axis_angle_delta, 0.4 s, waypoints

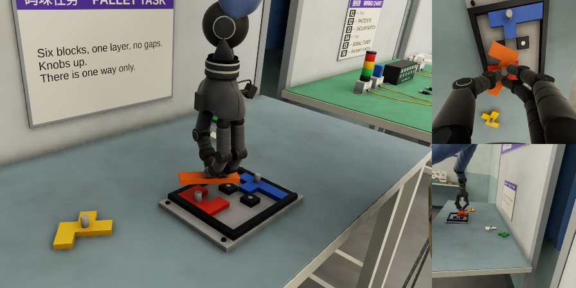R 558 135 92, 1 -1 -100, -89 46 -1, 1, tips 0 -14 176, 15 14 178, -15 5 176. Camera 276 710 426, 40 -82 -41, -88 -47 7

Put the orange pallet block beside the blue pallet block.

position: -7.9 -1.7 -0.2; rotation: 0.00 0.04 1.00 28.2; gripper: 0.0; thumb: 0.0 0.6 -0.3; index: 0.0 -0.8 -0.3; middle: 0.0 0.0 0.0
